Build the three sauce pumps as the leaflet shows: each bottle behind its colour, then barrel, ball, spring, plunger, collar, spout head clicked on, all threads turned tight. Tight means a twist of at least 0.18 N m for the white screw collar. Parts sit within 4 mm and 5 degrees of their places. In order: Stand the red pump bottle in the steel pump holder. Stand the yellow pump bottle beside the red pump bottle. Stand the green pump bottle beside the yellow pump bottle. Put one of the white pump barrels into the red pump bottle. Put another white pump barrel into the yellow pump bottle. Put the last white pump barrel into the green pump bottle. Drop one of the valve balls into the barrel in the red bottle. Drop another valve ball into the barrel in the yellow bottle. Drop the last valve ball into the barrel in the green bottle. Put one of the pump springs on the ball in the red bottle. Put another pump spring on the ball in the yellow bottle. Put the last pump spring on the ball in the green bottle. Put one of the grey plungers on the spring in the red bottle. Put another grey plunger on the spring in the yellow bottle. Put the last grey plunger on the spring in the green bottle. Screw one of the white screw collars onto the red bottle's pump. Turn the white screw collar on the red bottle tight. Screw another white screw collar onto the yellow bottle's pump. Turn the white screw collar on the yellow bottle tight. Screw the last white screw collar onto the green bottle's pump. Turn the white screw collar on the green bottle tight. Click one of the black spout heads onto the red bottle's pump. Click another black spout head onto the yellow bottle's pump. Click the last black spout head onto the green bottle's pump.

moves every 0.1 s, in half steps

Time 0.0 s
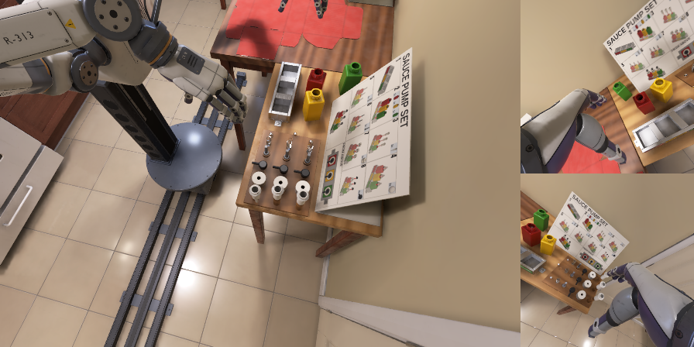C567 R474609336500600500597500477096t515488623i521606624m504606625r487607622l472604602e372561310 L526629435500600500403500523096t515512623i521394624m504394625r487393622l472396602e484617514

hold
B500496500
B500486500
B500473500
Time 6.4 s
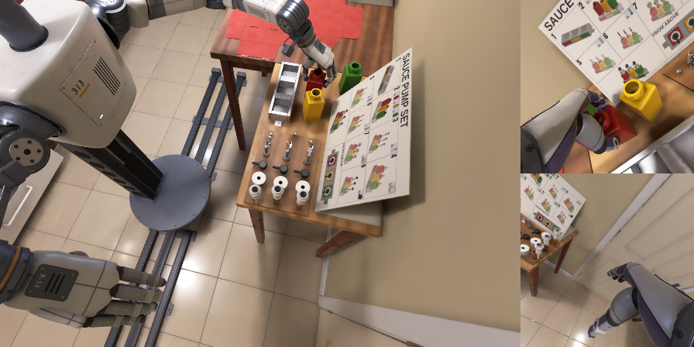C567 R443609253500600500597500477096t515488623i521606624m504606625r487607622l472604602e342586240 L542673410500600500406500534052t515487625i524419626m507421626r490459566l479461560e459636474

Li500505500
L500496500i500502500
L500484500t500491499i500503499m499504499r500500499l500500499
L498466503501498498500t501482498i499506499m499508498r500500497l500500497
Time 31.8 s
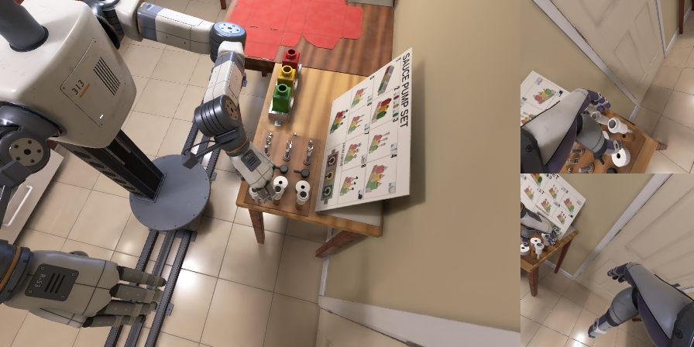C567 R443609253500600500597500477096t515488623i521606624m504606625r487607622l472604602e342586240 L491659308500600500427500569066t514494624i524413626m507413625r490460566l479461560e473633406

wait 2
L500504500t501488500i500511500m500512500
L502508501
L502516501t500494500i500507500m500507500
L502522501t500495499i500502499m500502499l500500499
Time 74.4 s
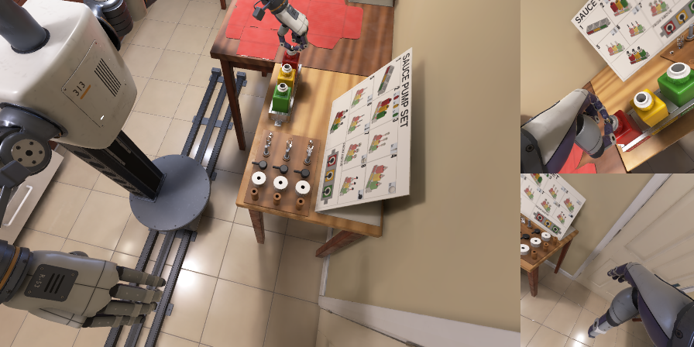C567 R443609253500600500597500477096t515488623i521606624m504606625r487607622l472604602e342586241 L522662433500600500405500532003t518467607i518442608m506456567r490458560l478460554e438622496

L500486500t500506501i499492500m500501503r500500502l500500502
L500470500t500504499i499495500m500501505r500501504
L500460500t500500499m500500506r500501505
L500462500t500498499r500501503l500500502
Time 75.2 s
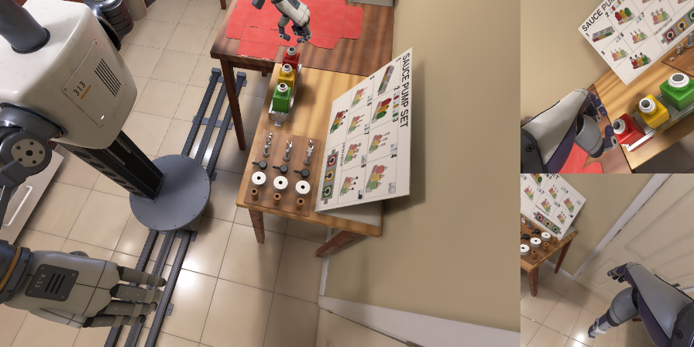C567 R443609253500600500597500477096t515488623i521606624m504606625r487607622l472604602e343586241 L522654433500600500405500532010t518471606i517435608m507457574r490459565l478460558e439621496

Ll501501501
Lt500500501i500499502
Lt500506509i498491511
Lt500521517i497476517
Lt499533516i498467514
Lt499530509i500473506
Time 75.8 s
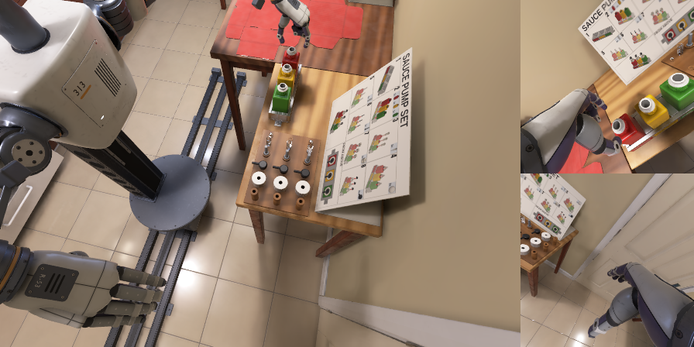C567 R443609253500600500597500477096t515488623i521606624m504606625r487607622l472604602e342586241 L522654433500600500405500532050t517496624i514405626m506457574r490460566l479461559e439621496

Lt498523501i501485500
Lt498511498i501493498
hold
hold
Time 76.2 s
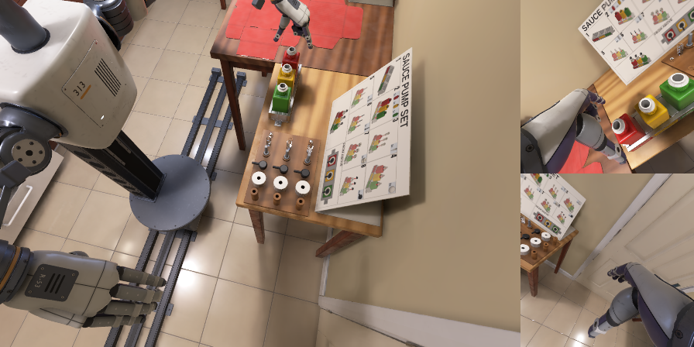C567 R443609253500600500597500477096t515488623i521606624m504606625r487607622l472604602e342586241 L522654433500600500405500532071t515512623i516395624m506457574r490460566l479461559e439621496

hold
Lt501501500
L501500498t500491502i500510502
L503500485t500484502i500518502
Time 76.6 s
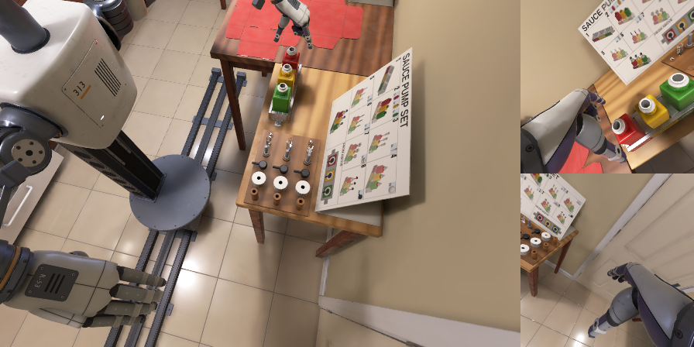C567 R443609253500600500597500477096t515488623i521606624m504606625r487607622l472604602e343586241 L523654433500600500405500532065t515508624i516400625m507457574r490460566l479461559e439621496

L507500467500502500500t499485501
L512500437500504500500t500489500i500512500
L518500414500504500500t500491500i499511500
L521502397500506500500t500488500i499511500
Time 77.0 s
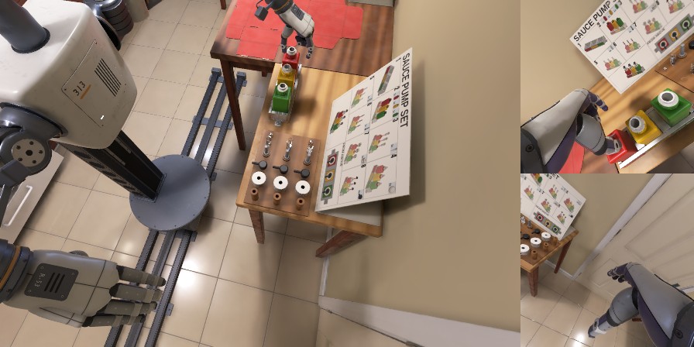C567 R443609253500600500597500477096t515488623i521606624m504606625r487607622l472604602e342586241 L525654419500600500406500534040t515492625i515418626m507457574r490460566l479461559e447622490

L521506394500506500500t500489500i500511500e562500440
L522514393500506500500t500491500i500512500e561500435
L521522394500506500500t500492500i500512500e558502433
L519534398500508500500t500491500i500506500
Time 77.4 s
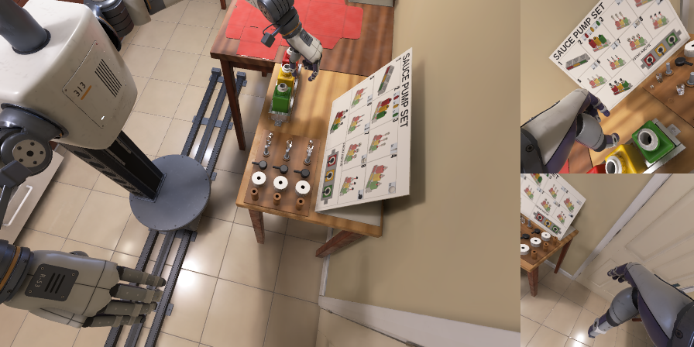C567 R443609253500600500597500477096t515488623i521606624m504606625r487607622l472604602e343586241 L529657400499600500408499538023t515482625i515430626m507457574r490460566l479461559e459622476

L521540402498506499500
L520550403498506499500t501496499i501507499m500500499r500500499
L518558407500506500500t500495500i500502500m500499500r499500500
L516558408500506500500t500496499i500505499
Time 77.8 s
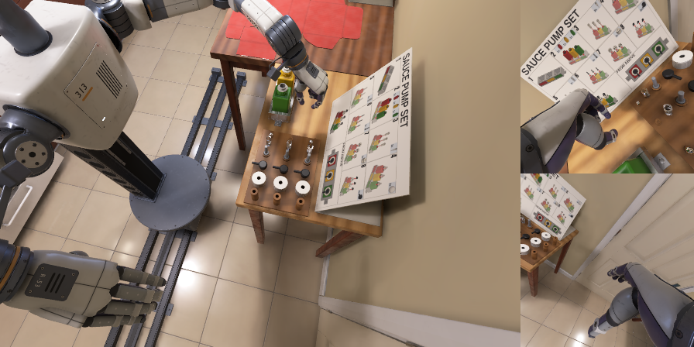C567 R443609253500600500597500477096t515488623i521606624m504606625r487607622l472604602e343587241 L533668378499600500410499543012t515474624i516436625m507456574r490460565l479461559e468626462

L516558408500506500500t500497500i500498500m500500501r500500501
L518558414498506499500i500499500
L516560424499506497500e517524430
L509552449499506497500e509518453
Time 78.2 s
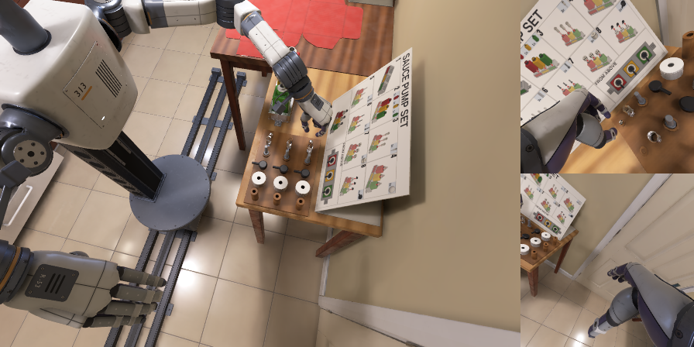C567 R443608253500600500597500477096t515488623i521606624m504606625r487607622l472604602e343586241 L536680361499600500412499547011t515471624i516435625m507457575r490460566l479461559e473632446

L502540478
L501524498
hold
L500500500
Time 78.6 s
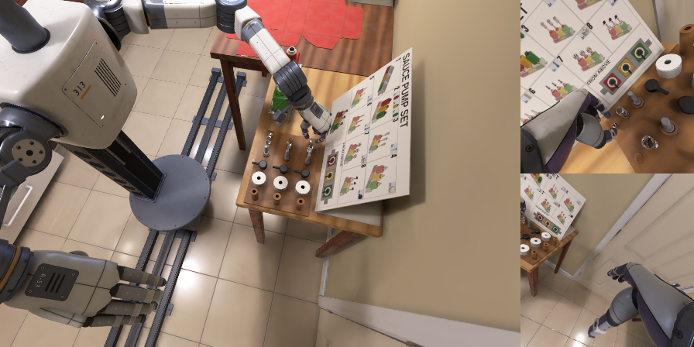C567 R443609253500600500597500477096t515488623i521606624m504606625r487607622l472604602e343586241 L537684360500600500412500548011t515471624i516435625m507457575r490460566l479461559e473634444

hold
hold
hold
hold
L500510500
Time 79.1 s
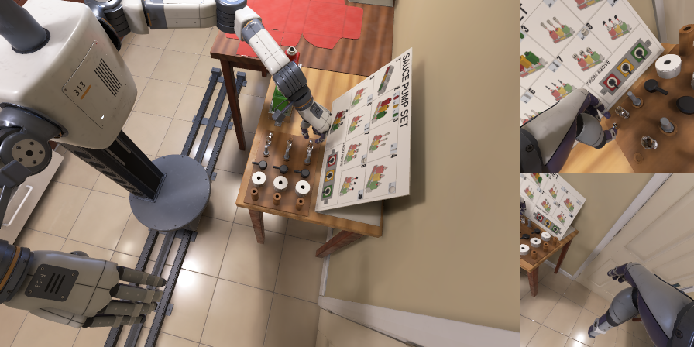C567 R443609253500600500597500477096t515488623i521606624m504606625r487607622l472604602e342586241 L537684360500600500412500548011t515471624i516435625m507457575r490460566l479461559e473634444

L498522499
L498530499
L499528502
L499518502
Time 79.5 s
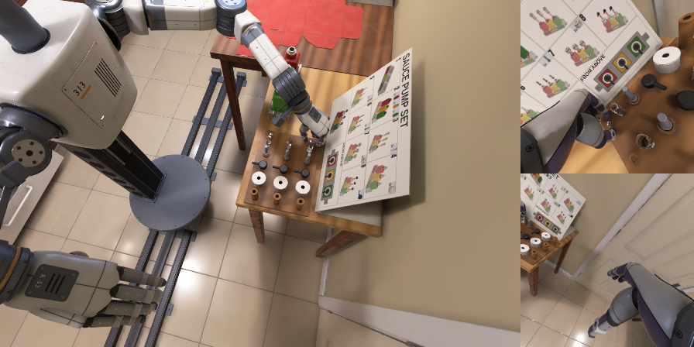C567 R443609253500600500597500477096t515488623i521606624m504606625r487607622l472604602e342586241 L536689359500600500412500548011t515471624i516435625m507457575r490460566l479461559e473637443

hold
hold
Li499500500
Lt499501500
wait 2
L502502501t500496500i500504500
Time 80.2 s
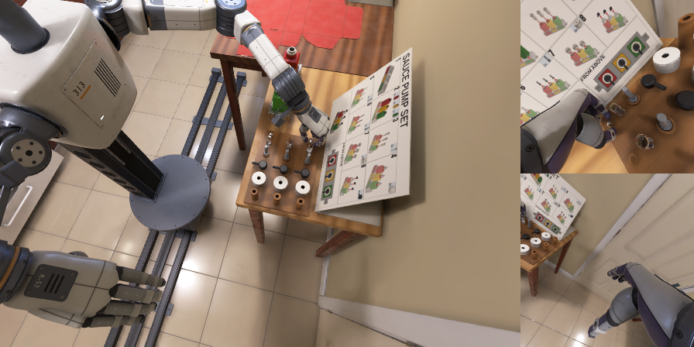C567 R443609253500600500597500477096t515488623i521606624m504606625r487607622l472604602e342586241 L536689359500600500412500548010t515471624i515435625m507457575r490460566l479461559e473637443

L502500501
Li501505500
Lt500496500i501505500
Lt500499500i500502500
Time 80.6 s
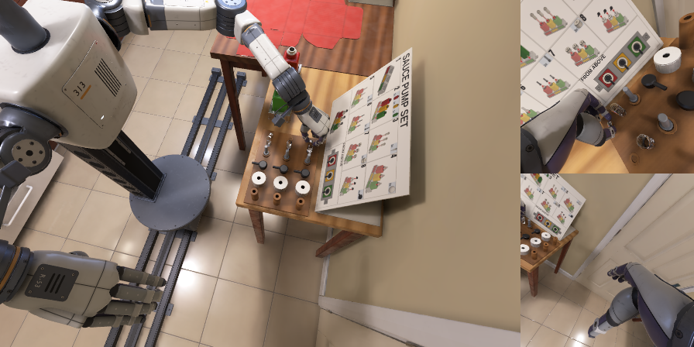C567 R443609253500600500597500477096t515488623i521606624m504606625r487607622l472604602e343586241 L536689360500600500412500548004t515467624i516440626m507457574r490460566l479461559e473637443

Lt500498499i500502499m500500498r500500498l500500499
Lt500497499i500503499m500500497r500500497l500500498
L500500500
Lm500500498
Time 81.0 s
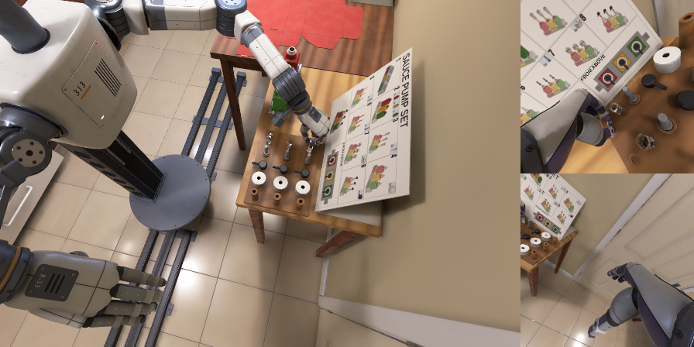C567 R443609253500600500597500477096t515488623i521606624m504606625r487607622l472604602e342586241 L536689360500600500412500548002t515466624i516442625m507456571r490460563l479461557e473637443

L500498500l500499499
Lm500500499r500499499
L500496500
L500484500
L498468503
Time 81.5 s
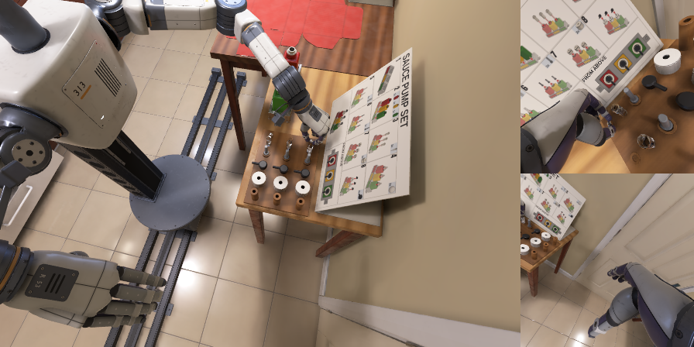C567 R443609253500600500597500477096t515488623i521606624m504606625r487607622l472604602e342586241 L536687360500600500412500548002t515466624i516442625m507456571r490459563l478460557e473636444

L491452521
L484442542
L478440567e484466568
L471440581
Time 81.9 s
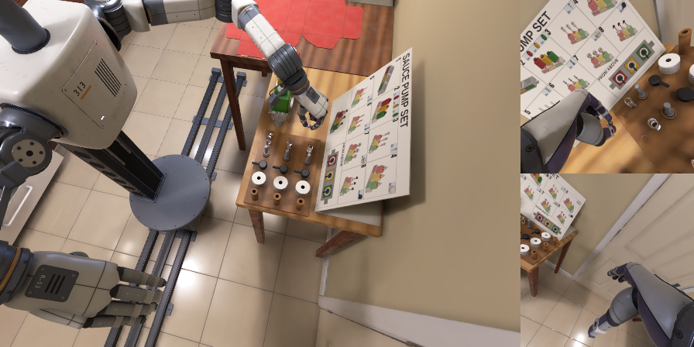C567 R443609253500600500597500477096t515488623i521606624m504606625r487607622l472604602e342586241 L533675369501600500412501548002t515466624i516442625m507456571r490459563l478460557e471631452

L469442589
L466440590
L466440590
L467440591
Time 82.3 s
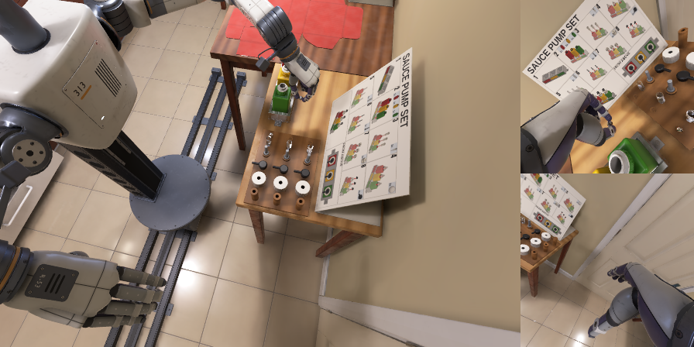C567 R443609253500600500597500477096t515488623i521606624m504606625r487607622l472604602e342587241 L526663388501600500412501548002t515466624i516442625m507456571r490459563l478460557e464626469

L467442591
L467446591
L467460591
L469480585501502503500e441486562
